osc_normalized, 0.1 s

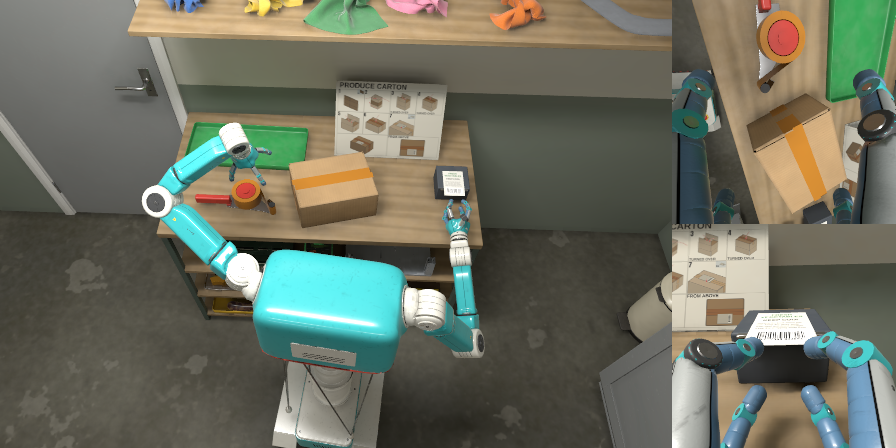R 534 -375 69, 99 11 1, 9 -69 -72, 46, tips 0 -30 123, 30 0 123, 0 29 123, -30 0 123. L 392 323 336, 33 0 -95, 67 71 23, 126, tips 0 73 124, 73 0 123, 0 -73 123, -73 0 123. Base. Camera -609 -116 1642, 53 9 -84, 16 -99 0

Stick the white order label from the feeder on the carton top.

[0.000, 0.000, 0.000, 0.000, 0.000, 0.000, 0.27, 0.000, 0.000, 0.000, 0.000, 0.000, 0.000, 0.000, -0.008, -0.001, 0.007, 0.000, -0.001, 0.000, 0.000, 0.000, 0.000, 0.000, 0.000, -1.00, 0.000, 0.000, 0.000, 0.000, 0.000, 0.000, 0.000, 0.000, 0.000, 0.000, 0.000, 0.000, 0.000, 0.000, 0.000]
